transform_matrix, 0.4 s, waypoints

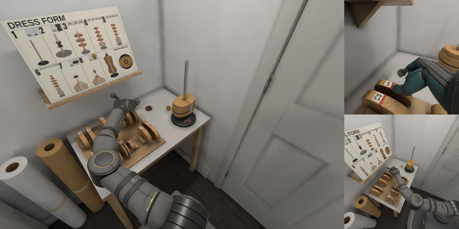R 681 -254 124, 65 -3 -75, -5 -100 0, 16, tips 12 20 105, 13 59 106, 5 37 62. Base. Camera -1 100 718, 52 -52 -67, -71 -71 0
matrix: 0.754 -0.047 0.655 0.681 -0.035 -0.999 -0.032 -0.254 0.656 0.001 -0.755 0.124; gripper: 0.016; thumb: 0.012 0.020 0.105; index: 0.013 0.059 0.106; middle: 0.005 0.037 0.062
base: 0.000 0.000 0.000

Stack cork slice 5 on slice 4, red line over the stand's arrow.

matrix: 0.754 -0.050 0.655 0.697 -0.037 -0.999 -0.034 -0.255 0.656 0.001 -0.755 0.092; gripper: 0.008; thumb: 0.012 0.026 0.105; index: 0.013 0.053 0.106; middle: 0.006 0.036 0.062
